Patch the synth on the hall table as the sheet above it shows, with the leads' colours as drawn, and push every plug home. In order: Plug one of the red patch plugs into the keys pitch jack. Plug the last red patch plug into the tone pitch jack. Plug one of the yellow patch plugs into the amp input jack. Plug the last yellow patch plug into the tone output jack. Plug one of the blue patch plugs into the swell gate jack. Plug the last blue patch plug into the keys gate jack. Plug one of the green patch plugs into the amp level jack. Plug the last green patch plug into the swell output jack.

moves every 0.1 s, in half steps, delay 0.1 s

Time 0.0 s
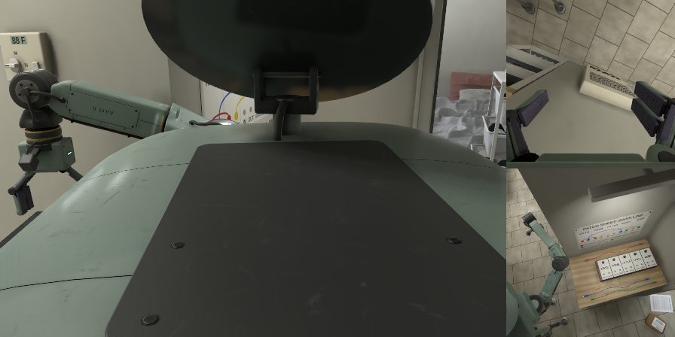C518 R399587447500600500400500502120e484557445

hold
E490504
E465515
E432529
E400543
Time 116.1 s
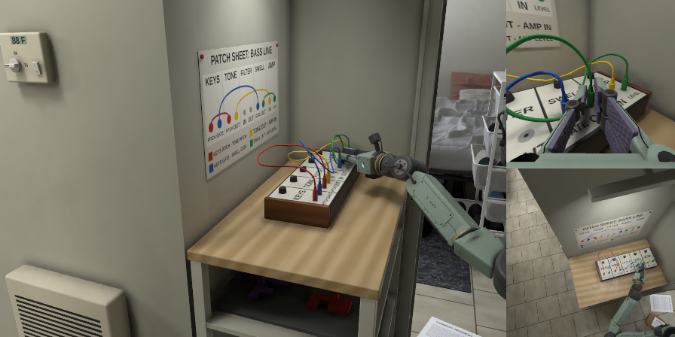C518 R570600569450509586587499550011e633626438

hold
R500498500500500500500
hold
Re508522511
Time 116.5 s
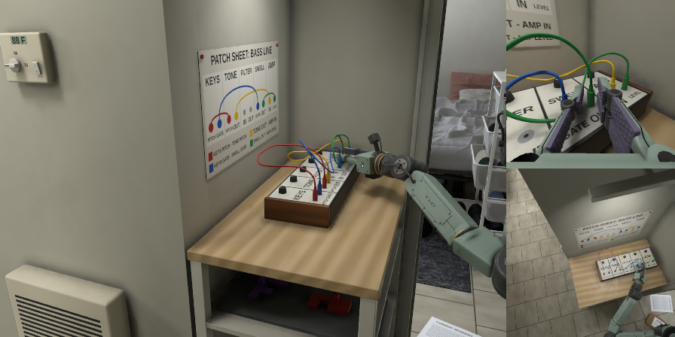C518 R570600569450510586587499550021e633625438

Re516544526
Re521556537
Re521556541
Re521556544
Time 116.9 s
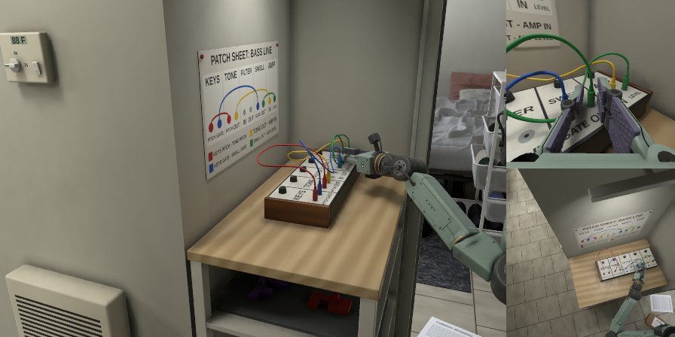C518 R570600569450510586587499550021e635632442

Re522556548
Re523558554
Re524556559
Re525554563
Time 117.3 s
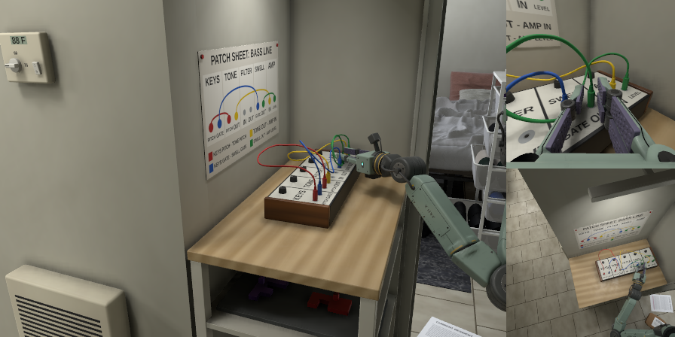C518 R570600569450510586587499550021e640644452

Re525550568
R500500497e525544563
R510494483e525526536
R518486470497500500500e519510509
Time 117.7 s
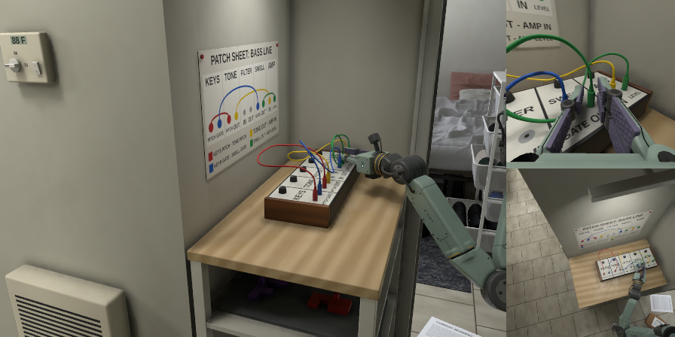C518 R570600569450510586587499550021e645654465

R523484470485508493500e474474467
R524486476472518485500
R529480475463526482500
R534470469459528483540
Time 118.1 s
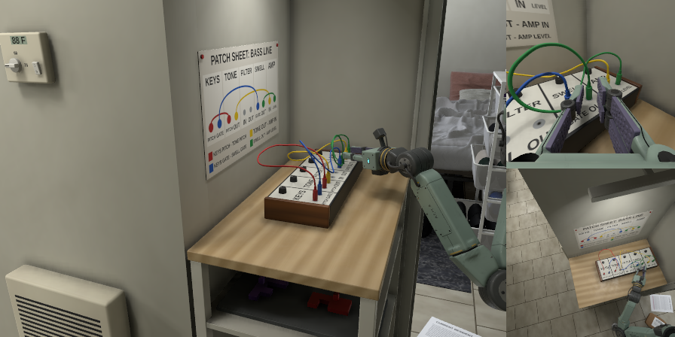C518 R574598564454517587588500547021e641649460

R541462464457528484540
R542456463458528485540
R542452463458526488540
R539450465460524491537
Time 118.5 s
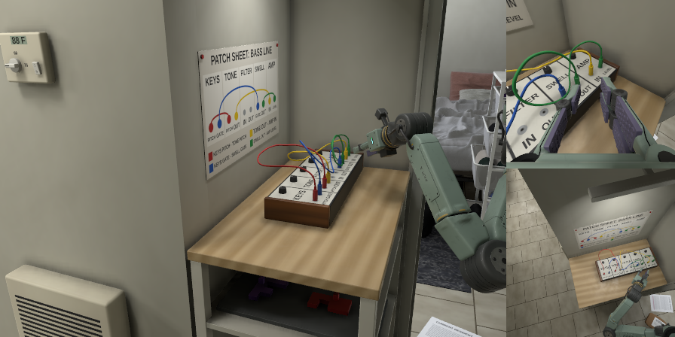C518 R581591557474547584596500529031e620621443

R533454470468520493500
R526464477477516494500
R514480488486510498500
hold
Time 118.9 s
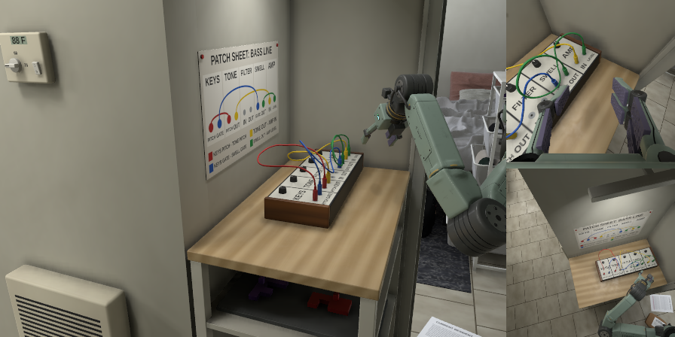C518 R590581550491570571599500513071e610597440

hold
hold
hold
hold
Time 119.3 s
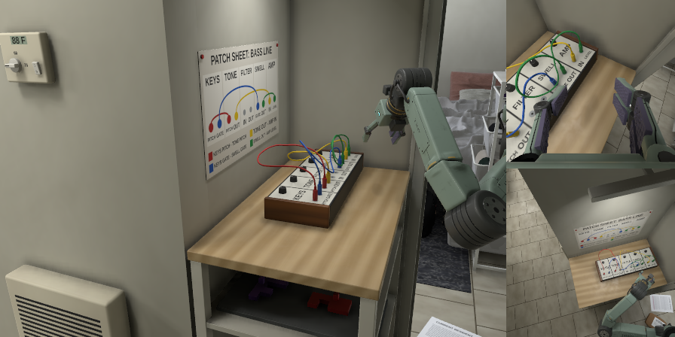C518 R590580549493572569599500511072e609595440

hold
hold
hold
hold
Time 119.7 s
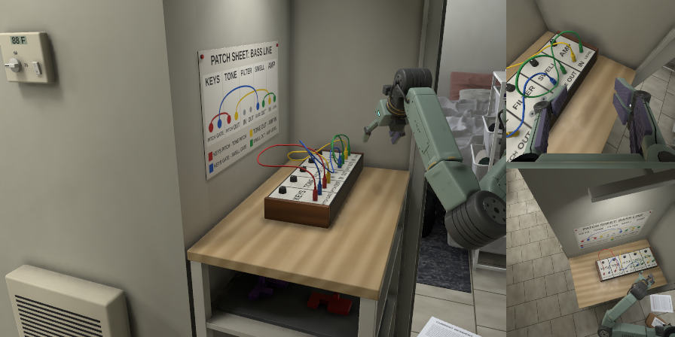C518 R590580549493572569599500511072e609595440

hold
hold
hold
hold
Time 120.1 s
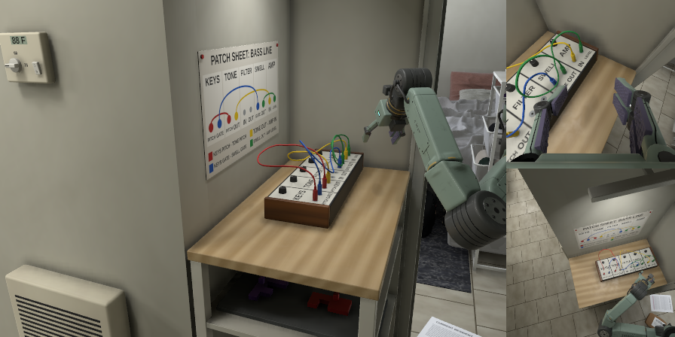C518 R590580549493572569599500511072e609595440

done
